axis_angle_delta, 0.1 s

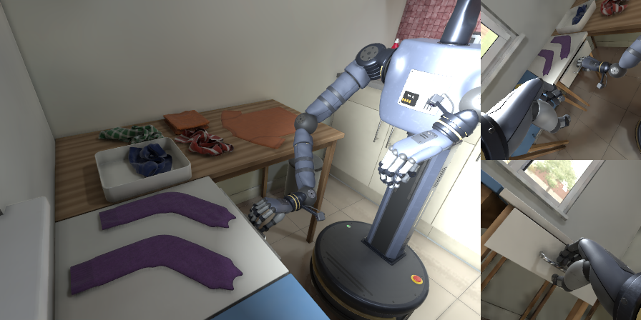R 650 -96 40, 80 -1 -60, 60 0 80, 28, tips 15 26 125, 21 68 125, 4 68 125, -12 69 122, -27 71 109. L 427 145 314, 0 0 -100, -87 49 0, 31, tips 15 -24 124, 21 -70 125, 4 -70 125, -12 -71 122, -27 -73 109. Base. Camera 1033 387 677, -45 -72 -52, -85 52 2

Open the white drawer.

right position: 0.4 0.0 -0.3; rotation: -0.47 0.75 -0.46 0.1; thumb: 0.0 0.0 0.0; index: 0.0 0.0 0.0; middle: 0.0 0.0 0.0; ring: 0.0 0.0 0.0; little: 0.0 0.0 0.0
left position: 0.0 0.0 0.0; gripper: 3.1; thumb: 0.0 0.0 0.0; index: 0.0 0.0 0.0; middle: 0.0 0.0 0.0; ring: 0.0 0.0 0.0; little: 0.0 0.0 0.0
base: 0.0 0.0 0.0
